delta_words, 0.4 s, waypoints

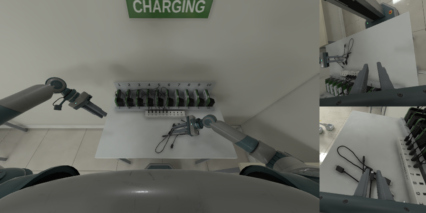R 111 758 300, -72 69 6, 6 -3 100, 21. L -352 582 327, 55 82 -15, -83 55 0, 27. Base. Head 0 56. Camera 803, 0 83 56, 100 0 0

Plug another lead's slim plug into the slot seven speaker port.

R down 23 near 1 tipnear 1 tipright 1 L right 0 B500500500
